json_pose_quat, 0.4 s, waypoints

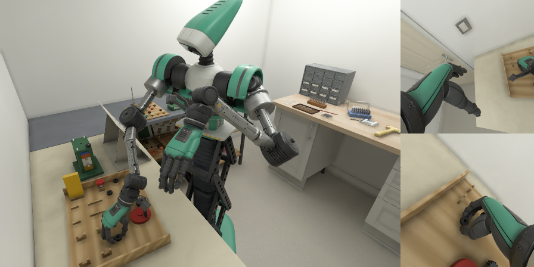R 573 -9 883, 0 0 -100, 96 -27 0, 23, tips 15 27 125, 24 66 126, 6 64 125, -10 40 66, -21 39 59. L 495 226 1234, 0 0 -100, -100 0 0, 96, tips 15 12 123, 21 -106 124, 4 -106 125, -13 -107 122, -28 -104 102. Base. Camera 874 546 1631, -73 -48 -48, -55 83 2
{"right": {"position": [0.573, -0.009, 0.883], "rotation": [0.003, 0.796, 0.605, 0.000], "gripper": 0.023, "thumb": [0.015, 0.027, 0.125], "index": [0.024, 0.066, 0.126], "middle": [0.006, 0.064, 0.125], "ring": [-0.010, 0.040, 0.066], "little": [-0.021, 0.039, 0.059]}, "left": {"position": [0.495, 0.226, 1.234], "rotation": [0.001, 0.707, -0.707, -0.001], "gripper": 0.096, "thumb": [0.015, 0.012, 0.123], "index": [0.021, -0.106, 0.124], "middle": [0.004, -0.106, 0.125], "ring": [-0.013, -0.107, 0.122], "little": [-0.028, -0.104, 0.102]}, "base": [0.000, 0.000, 0.000]}

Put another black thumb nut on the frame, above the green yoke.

{"right": {"position": [0.573, -0.009, 0.919], "rotation": [0.002, 0.796, 0.605, -0.002], "gripper": 0.005, "thumb": [0.015, 0.033, 0.123], "index": [0.023, 0.061, 0.126], "middle": [0.006, 0.057, 0.125], "ring": [-0.010, 0.040, 0.065], "little": [-0.021, 0.039, 0.060]}}
